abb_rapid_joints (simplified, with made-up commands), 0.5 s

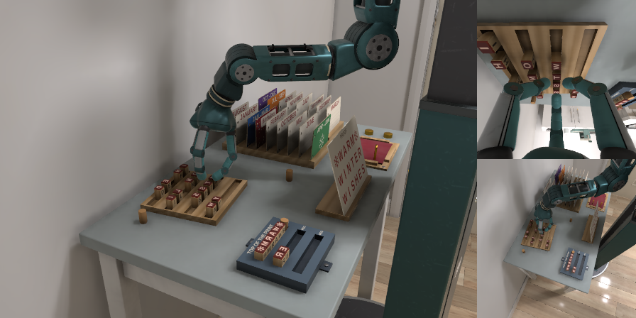R joints -44 -7 97 -17 -61 -110, 309 253 60, -11 39 -91, -96 21 20, 24, tips 0 -21 152, 18 10 153, -17 10 153. Torso joints 825. Base. Camera -238 854 472, 55 -72 -43, -80 -60 -1
MoveAbsJ [-43.7,-6.7,97.5,-16.7,-60.9,-110.0], v10, fine, tool0;
g_MoveTo 24.4;
Set_thumb [0.0,-20.8,152.4];
Set_index [17.8,10.3,152.5];
Set_middle [-17.4,10.1,152.5];
Set_torso [825.2];
Set_base [0.0,0.0,0.0];

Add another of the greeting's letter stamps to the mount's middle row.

MoveAbsJ [-43.5,-6.3,94.9,-16.5,-58.6,-110.2], v30, fine, tool0;
g_MoveTo 24.5;
Set_thumb [0.0,-21.1,152.3];
Set_index [17.8,10.3,153.0];
Set_middle [-17.5,10.5,152.6];
Set_base [0.1,0.0,0.0];
